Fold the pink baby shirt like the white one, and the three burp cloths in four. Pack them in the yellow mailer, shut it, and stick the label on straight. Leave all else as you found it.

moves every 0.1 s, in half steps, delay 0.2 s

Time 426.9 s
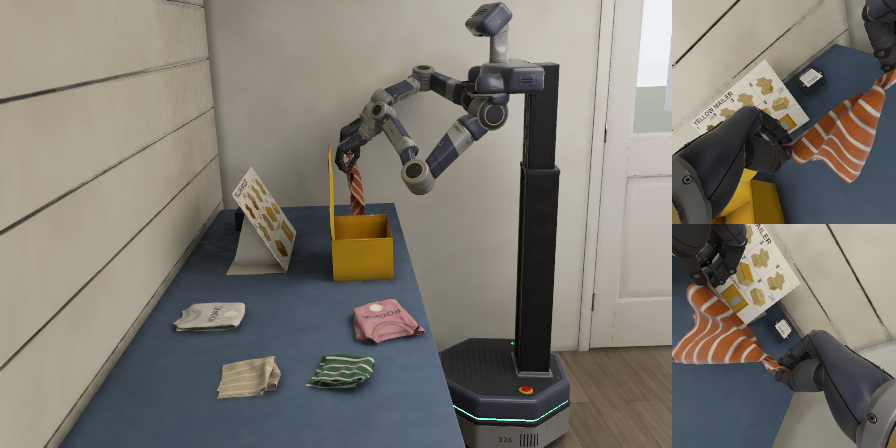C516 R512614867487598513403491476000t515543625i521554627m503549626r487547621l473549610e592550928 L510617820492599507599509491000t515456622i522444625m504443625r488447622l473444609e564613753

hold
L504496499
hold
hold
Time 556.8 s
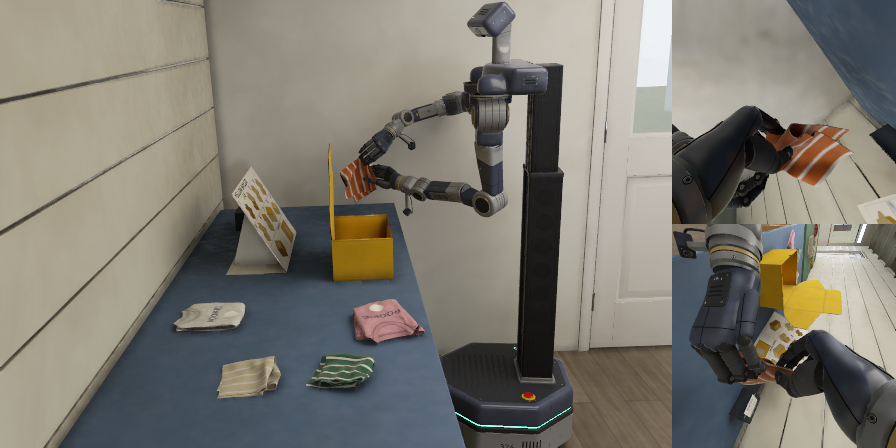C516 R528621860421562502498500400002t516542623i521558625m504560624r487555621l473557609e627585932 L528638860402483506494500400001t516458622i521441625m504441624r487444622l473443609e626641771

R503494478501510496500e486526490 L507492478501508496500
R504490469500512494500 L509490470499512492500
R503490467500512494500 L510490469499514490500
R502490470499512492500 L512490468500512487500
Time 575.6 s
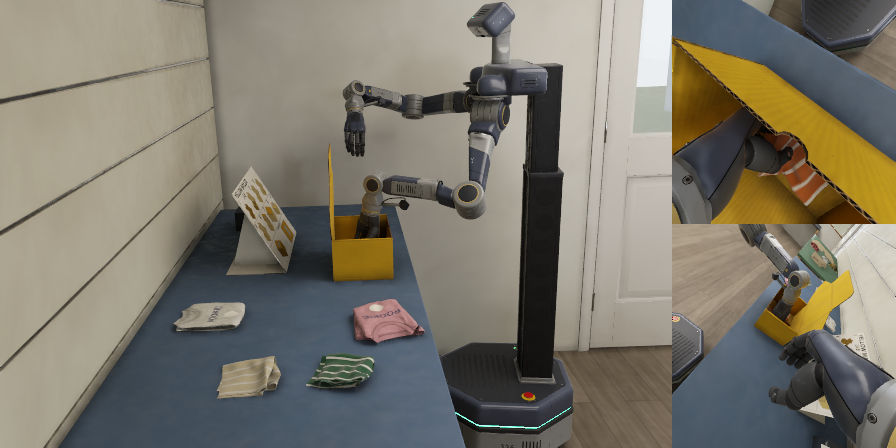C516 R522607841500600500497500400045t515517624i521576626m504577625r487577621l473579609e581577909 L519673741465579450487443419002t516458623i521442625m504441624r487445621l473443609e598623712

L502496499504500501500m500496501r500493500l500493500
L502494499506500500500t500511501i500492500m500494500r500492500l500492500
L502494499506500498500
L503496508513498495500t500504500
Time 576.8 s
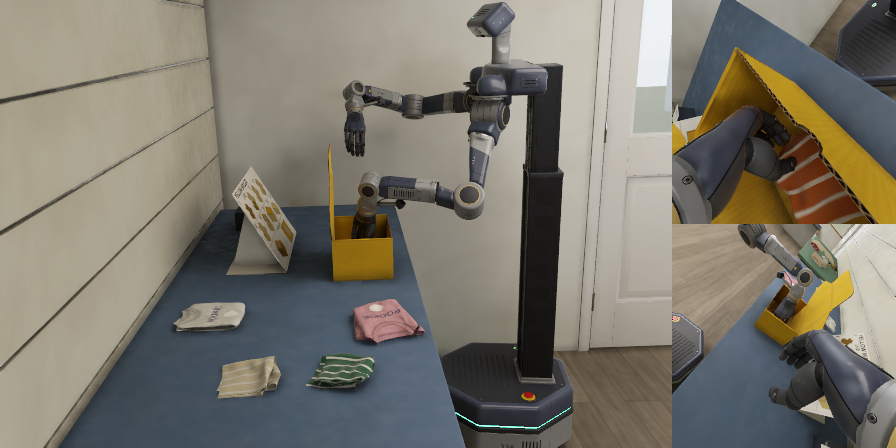C516 R522607841500600500497500400045t515517624i521576626m504577625r487577621l473579609e581577909 L520671750479596480490477403026t515474624i521433625m504433625r487432621l472430609e597624713

L503462501504494494500
L502454499501496496500
L501452497499496496500t500503500i500498500m500498500r500498500l500498500
L500442487502494493500
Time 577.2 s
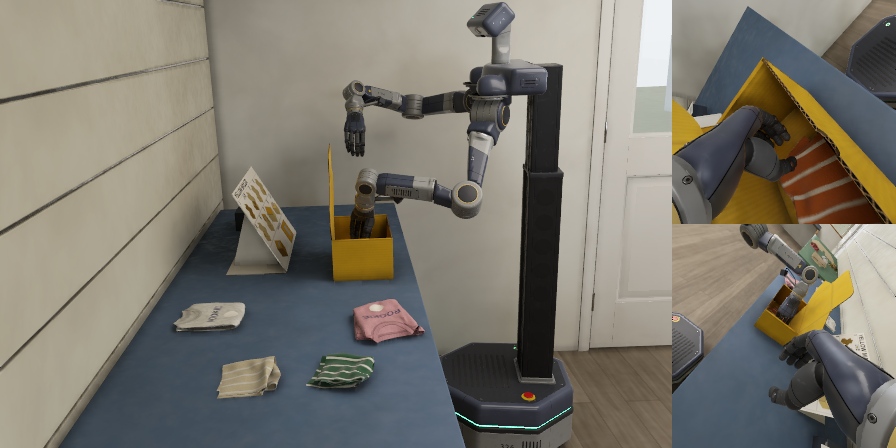C516 R522607841500600500497500400045t515517624i521576626m504577625r487577621l473579609e581577909 L520665751483597485493483402026t515474624i521433625m504433625r487432621l472430609e595623713

L499430477507494489500t500504500i500496500m500496500r500497500l500496500
L499426473506496487500t500503500r501497500
L499428473506496487500t500504500i500496500m500496500r501496500l500496500
L499428473506496487500i500497500m500497500l500497500
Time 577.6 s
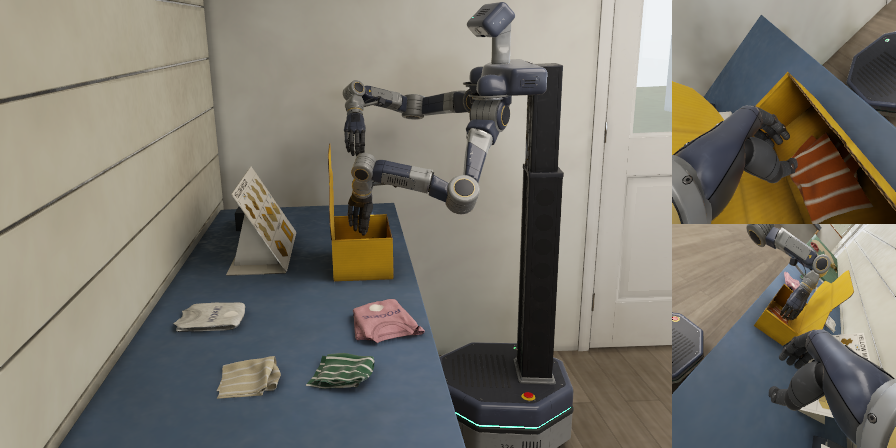C516 R522607841500600500497500400045t515517624i521576626m504577625r487577621l473579609e581577909 L520650747491599487495487401033t515477624i521429625m504429625r487429621l472427609e590616708

L500432477506496487500r500498500
L502458487504496492500
L501486496501498497500t500501500
L502498499
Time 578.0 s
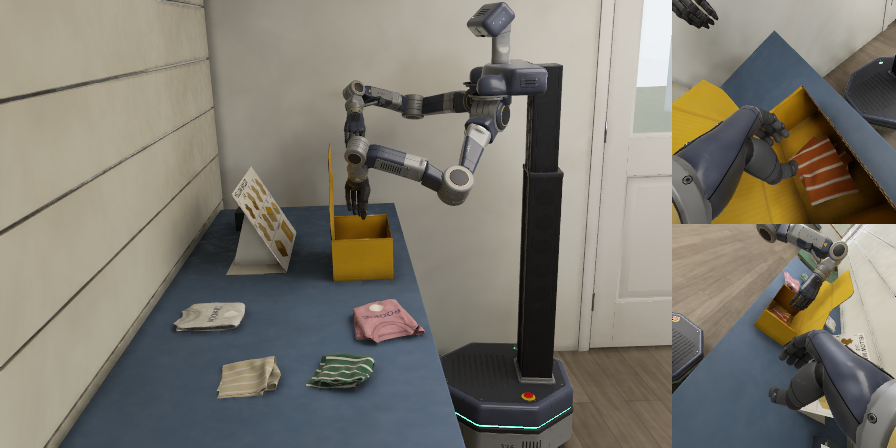C516 R522607841500600500497500400045t515517624i521576626m504577625r487577621l473579609e581577909 L520637742500600491497491400039t515480624i521426625m504426625r488426621l472424609e585610705

hold
R506500504 Lt500502500i500498500m500498500r500498500l500498500
R528502526503506503500 L504496501500504500500
R551504550506512506500 L508494497502506499500t500503500i500497500m500497500r500497500l500496500
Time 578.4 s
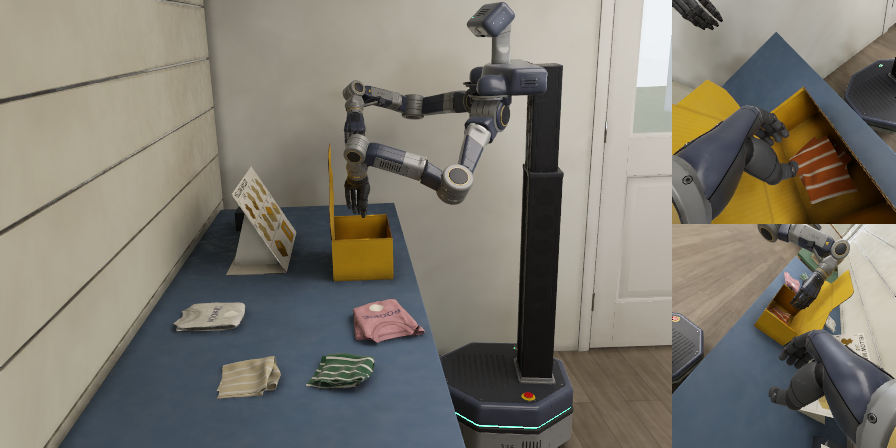C516 R523607842500600500497500400045t515517624i521576626m504577625r487577621l473579609e581577909 L520637742500600491498491400040t515481624i521426625m504426625r488425621l472423609e585609705

R561504561506514506500 L509492497503508501500
R562504563506514506500 L509490497501508502500t500503500i500497500m500497500r500497500l501497500e497488492
R561506561506514506500 L508492497500508500500e498482488
R561506559506514504500e573516540 L507494496502508499500t500504500i500497500m500497500r500496500l500497500e499484490
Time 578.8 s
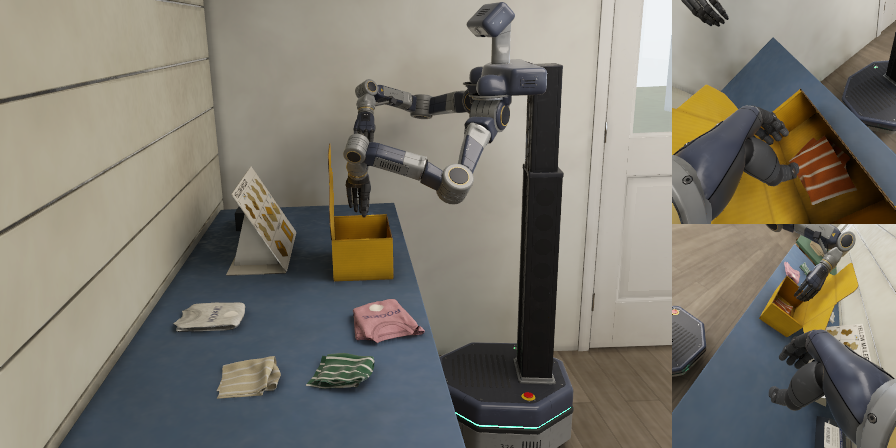C516 R534608854496600505487505401045t515517624i521576626m504577625r487577621l473579609e595579921 L521636741499600492492492401046t515484624i521423625m504422625r488422621l472419609e585608704

R560506558508514504500e575516533 L507494496502508499500l500498500e499486490
R558504558508514506500 L509492495502506499500t500504500i500497500m500497500r500497500l500497500e499484490
R559504560508514506500 L509492497502506499500i500497500r500498500e499484490
R561506561506514504500 L509492497502508499500t500503500i500496500m500496500r500497500l500497500e499484490
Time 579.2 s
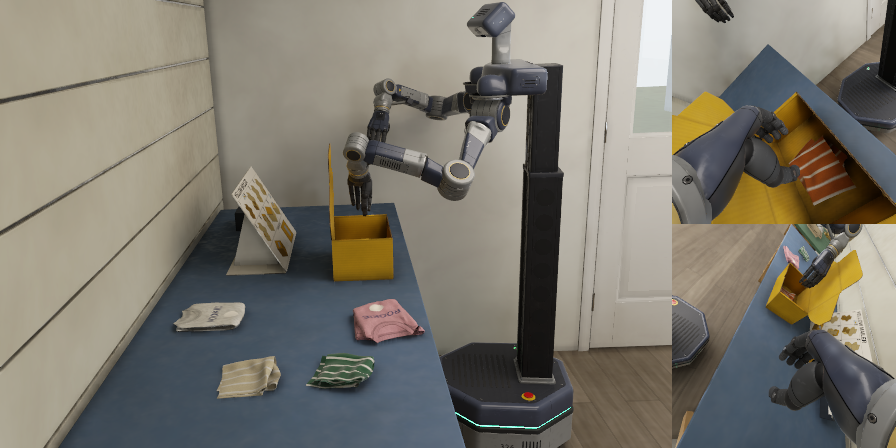C516 R547610867492599511476509403045t515517624i521576626m504577625r487577621l473579609e613582929 L522634740499600494487494401053t515488624i521419625m504419625r488418621l473416609e585605702

R561506559506514504500 L507492496500508500500e499484490
R561506559508514506500 L507492496500508500500t501503500i500497500m500496500r500497500l500497500e499484492
R561506559508514506500 L507494496502508499500m500498500l500499500e499484492
R558506558508514504500 L509494495502508499500t500504500i500497500m500497500r500497500l500497500e501484491
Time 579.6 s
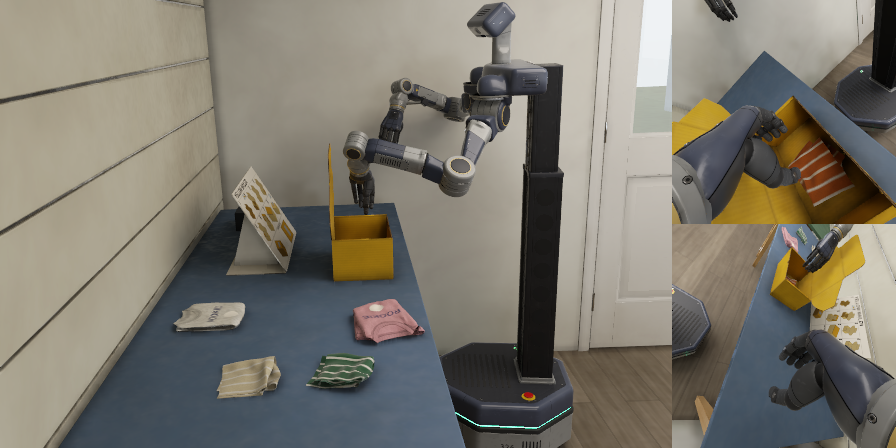C516 R559611881489598517465513407045t515517624i521576626m504577625r487577621l473579609e633585933 L523633739499600494481494402060t515491624i521415625m504415625r488415621l472413609e585601699

R558506558508514504500 L509492495502506499500e501484491
R561506559508514506500 L507492496503506501500t500504500i500497500m500497500r500496500e501484491
R561506559506514506500 L507494496503508501500t500502500l500499500e499484492
R555504555506514504500 L509494495502508499500r500498500e497484492
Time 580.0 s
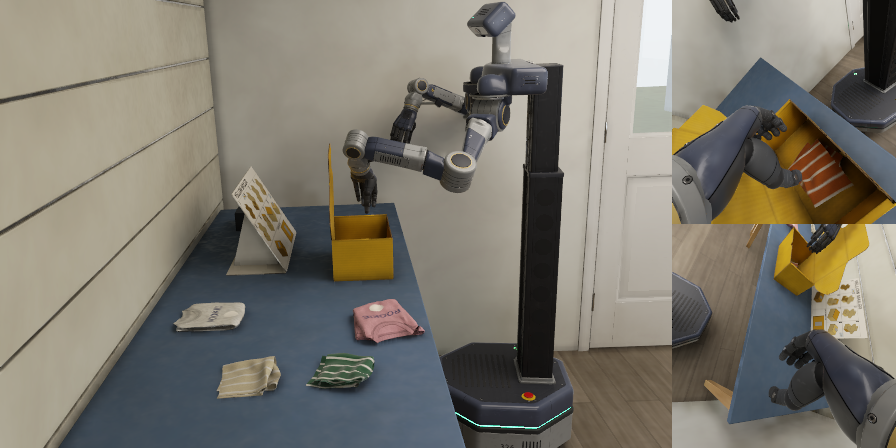C516 R572613894487596524455516412045t515517624i521576626m504577625r487577621l473579609e654589930 L525632739499600496475496403067t515494624i521412625m504412625r488412621l472410609e586598697

R534502533505508502500 L506494498e498488494
R512500511 Le497496499
hold
hold
